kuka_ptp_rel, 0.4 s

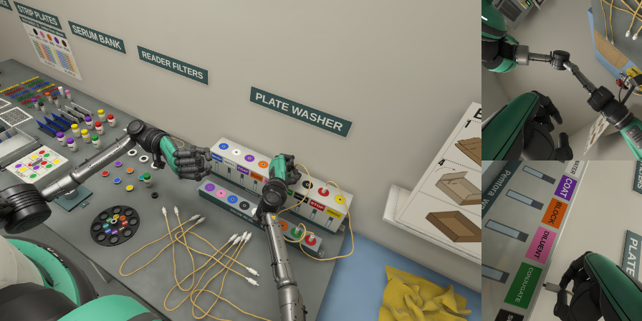R joints 41 36 -54 85 -30 -29 8, 683 -196 156, 85 -47 -25, 51 85 13, 0, tips 16 37 106, 19 52 108, 7 45 62, -10 43 55, -22 42 50. L joints 25 20 -23 98 114 -68 -162, 462 -37 279, 54 -84 10, 84 54 0, 6, tips 17 -32 106, 18 -62 108, 6 -44 74, -10 -40 66, -21 -39 59. Torso joints 352. Base. Camera 77 -306 754, 63 32 -70, 51 -86 7

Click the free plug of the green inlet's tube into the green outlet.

R: PTP_REL {A1 -0.97, A2 -0.23, A3 0.53, A4 -0.46, A5 -1.55, A6 0.58, A7 0.94}
R: SET_thumb({thumb_x 1.4, thumb_y 4.6, thumb_z -3.7})
R: SET_index({index_x 1.0, index_y -4.5, index_z -4.3})
R: SET_middle({middle_x 0.0, middle_y 0.0, middle_z 1.1})
R: SET_little({little_x 0.1, little_y -1.1, little_z 1.2})
L: PTP_REL {A1 0.12, A2 -0.07, A3 -0.04, A4 -0.20, A5 -0.01, A6 -0.03, A7 -0.02}
